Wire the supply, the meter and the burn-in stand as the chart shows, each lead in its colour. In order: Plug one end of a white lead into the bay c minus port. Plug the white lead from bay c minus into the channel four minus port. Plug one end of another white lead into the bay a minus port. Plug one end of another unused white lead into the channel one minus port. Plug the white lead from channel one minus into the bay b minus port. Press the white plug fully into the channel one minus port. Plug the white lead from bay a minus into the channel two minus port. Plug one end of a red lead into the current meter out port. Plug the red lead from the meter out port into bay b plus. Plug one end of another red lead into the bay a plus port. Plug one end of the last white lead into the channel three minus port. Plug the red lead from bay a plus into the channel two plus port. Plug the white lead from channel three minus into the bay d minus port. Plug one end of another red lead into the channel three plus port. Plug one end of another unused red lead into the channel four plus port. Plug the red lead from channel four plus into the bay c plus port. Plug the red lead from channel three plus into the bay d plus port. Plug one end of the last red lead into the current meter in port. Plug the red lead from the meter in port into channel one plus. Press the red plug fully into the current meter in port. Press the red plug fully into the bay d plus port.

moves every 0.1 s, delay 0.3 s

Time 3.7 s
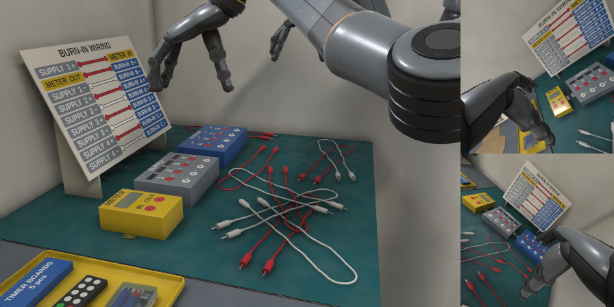C520 R547532510500600500402500522096t517487622i529606624m506607625r482607621e623555505 L488533428500600500598500478096t517513622i529394623m506393625r482393621e553518348

hold
B500500504
B500500514
B500500528
L500500498 B500500542
R499499497 L500500497 B500500554
B500500563
B500500570
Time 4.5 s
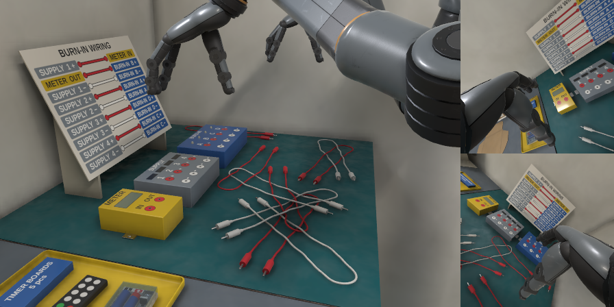C520 R542532504500600499401500515096t517487622i529606624m506607625r482607621e617555503 L489533417500600499599500485096t517513622i529394623m506393625r482393621e558518341

L501500499 B500500573
R500500500 B500500576
B500500575
B500500572
B500500566
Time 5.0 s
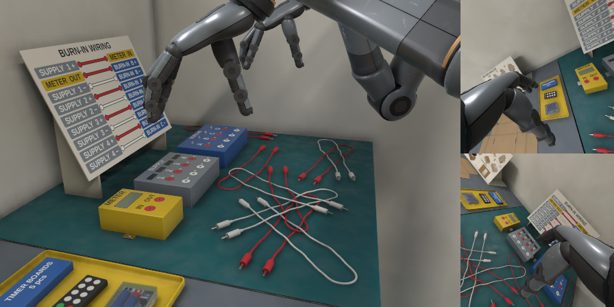C520 R525532475500600500401500489096t517487622i529606624m506607625r482607621e598555494 L497533377500600500599500511096t517513622i529394623m506393625r482393621e584518322

B500500558
B500500547
R501500502 B500500535
L499499502 B500500522
B501500509
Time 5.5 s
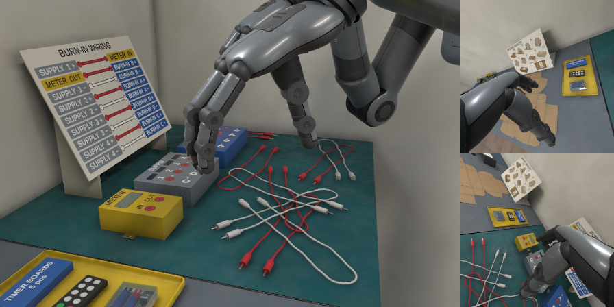C520 R518532446500600500406500466096t517487622i529606624m506607625r482607621e584555482 L513533344500600500594500534096t517513622i529394623m506393625r482393621e610518312

R499500502 L498500502 B509500501
B524500499
B539500499
L494504497 B548500500
B548500500
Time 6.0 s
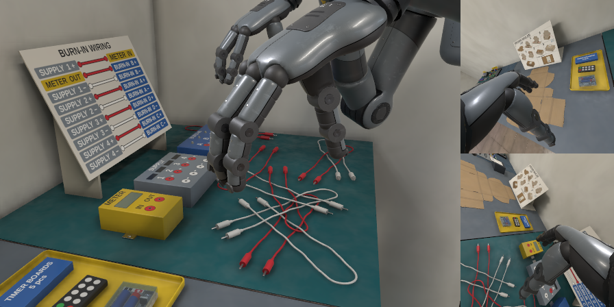C520 R515531440500600500407500462096t517487622i529606623m506607625r482607621e578555478 L513532339500600500593500538096t517513622i529394623m506393625r482393621e610518309

B541500500
B526500500
R507497503 B510500498
B500500489
B498500473
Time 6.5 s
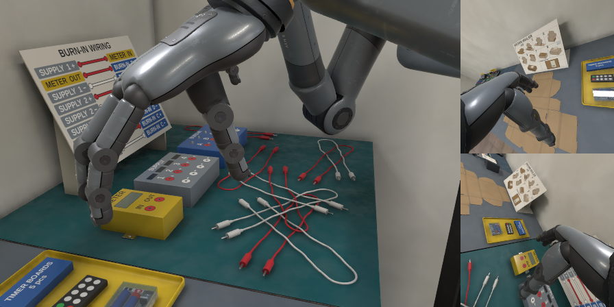C520 R491533431501600500407501463096t517487622i529606623m506607625r482607621e557555470 L489534329501600500593499537096t517513622i529394623m506393625r482393621e590518301

R501499502 L501499502 B499500454
R496502502 L495502502 B500500441
B500500434
B500500432
B500500435
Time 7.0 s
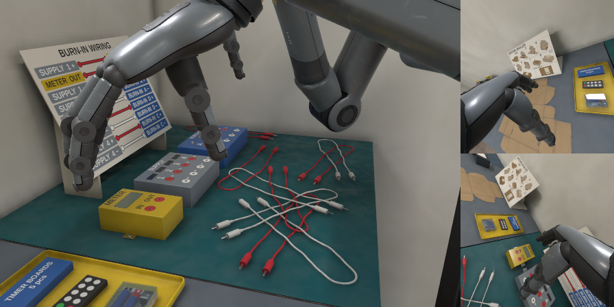C520 R495532446500600500404500474096t517487622i529606623m506607625r482607621e564555477 L482533346500600500597500526096t517513622i529394623m506393625r482393621e576518305

B500500444
B500500456
B500500471
L499501498
R500500498 L501500497 B500500499
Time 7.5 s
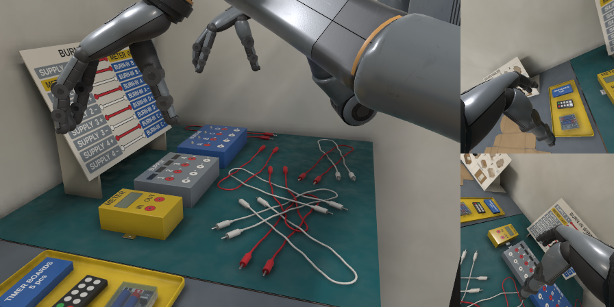C520 R505532473500600500400500496096t517487622i529606623m506607625r482607621e579555487 L469533378500600499600500504096t517513622i529394623m506393625r482393621e552518318

B500500500
B500500498
B500500495
B500500492
B500500490
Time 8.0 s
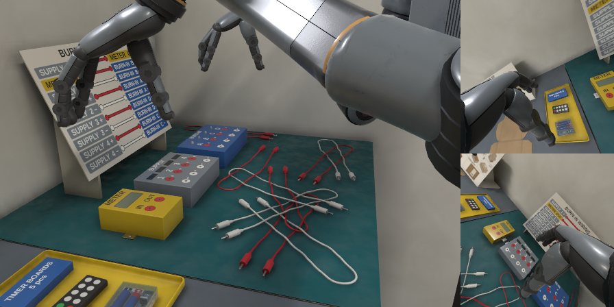C520 R506532475500600500400500498096t517487622i529606623m506607625r482607621e580555488 L468533381500600500600500502096t517513622i529394623m506393625r482393621e550518319

B500500489
B500500488
B500500487
B500500487
B500500486
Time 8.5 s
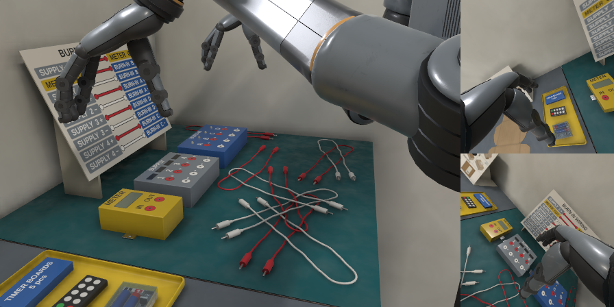C520 R508532479500600500400500502096t517487622i529606623m506607625r482607621e583555489 L467533386500600500600500498096t517513622i529394623m506393625r482393621e546518321

B500500485
B500500484
B500500484
B500500483
B500500483
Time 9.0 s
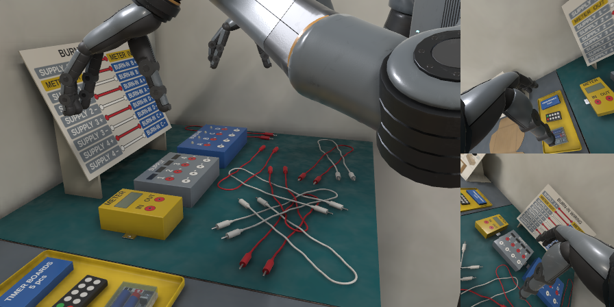C520 R511532485500600500400500507096t517487622i529606623m506607625r482607621e587555491 L465533395500600500600500493096t517513622i529394623m506393625r482393621e541518325

B500500482
B500500482
B500500482
B500500483
B500500483
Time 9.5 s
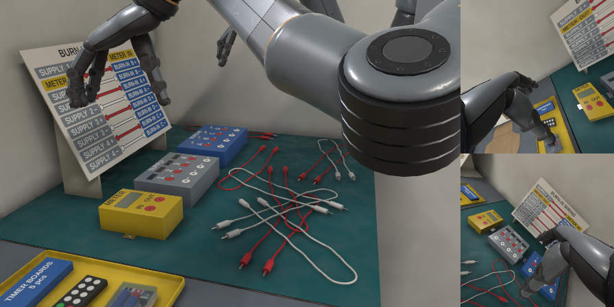C520 R516532492500600500401500514096t517487622i529606623m506607625r482607621e592555493 L464533405500600500599500486096t517513622i529394623m506393625r482393621e535518331

B500500483
B500500483
B500500484
B500500485
B500500486
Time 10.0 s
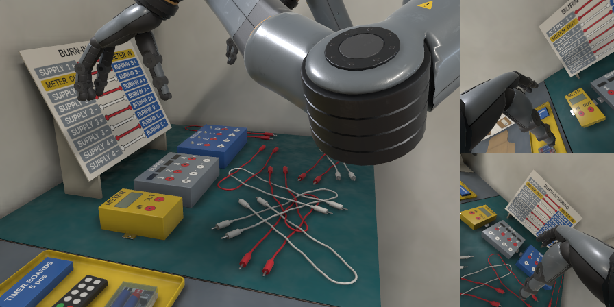C520 R521532499500600500402500520096t517487622i529606623m506607625r482607621e597555495 L464533415500600500598500480096t517513622i529394623m506393625r482393621e530518336

B500500488
B500500489
B500500490
B500500490
B500500492
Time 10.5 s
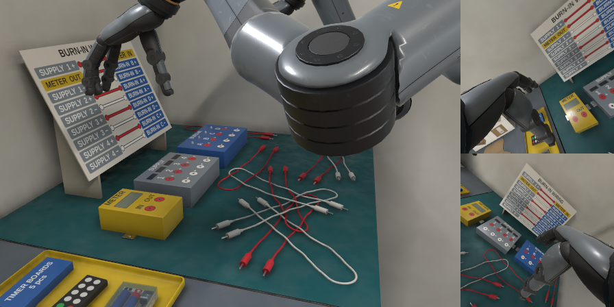C520 R525532503500600500403500525096t517487622i529606623m506607625r482607621e601555496 L464533423500600500597500475096t517513622i529394623m506393625r482393621e526518341

B500500493
B500500495
B500500497
B500500499
hold
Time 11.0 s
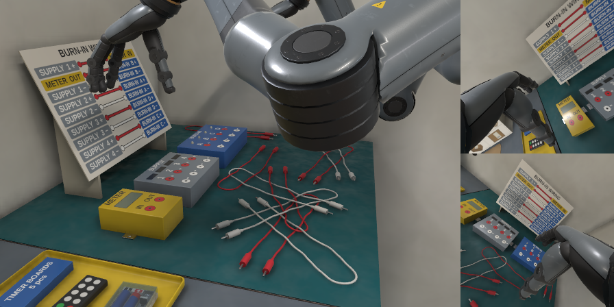C520 R528532506500600500404500528096t517487622i529606623m506607625r482607621e603555496 L464533427500600500596500472096t517513622i529394623m506393625r482393621e523518343

hold
hold
hold
hold
hold
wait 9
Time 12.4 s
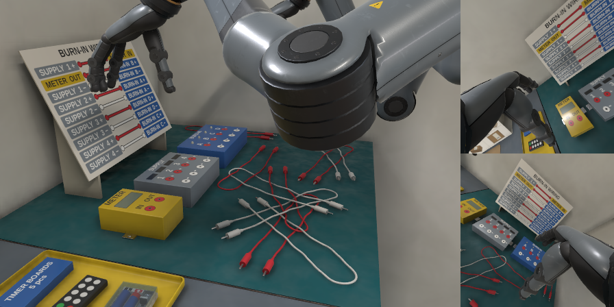C520 R528532506500600500404500528096t517487622i529606623m506607625r482607621e603555496 L464533427500600500596500472096t517513622i529394623m506393625r482393621e523518344

hold
hold
R500502500 L500502500
R500508500e500508500 L500508500e500508500
R500516500e499517500 L500516500e500517500
R500520500e498521501 L500520500e500521500
R500517500e498518501 L500517500e500518500
R500510500e499512500 L500510500e500511500
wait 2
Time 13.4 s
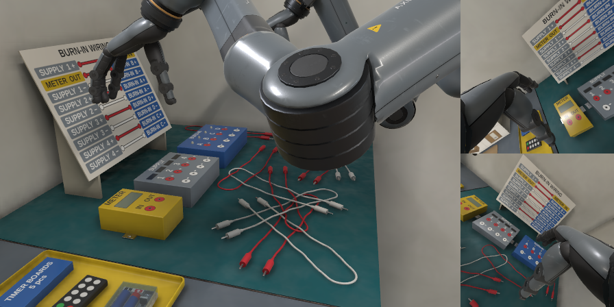C520 R528539506500600500404500528096t517487622i529606623m506607625r482607621e603562496 L464540427500600500596500472096t517513622i529394623m506393625r482393621e523525343

hold
hold
hold
Rm500499500
Rm500485500r501492501
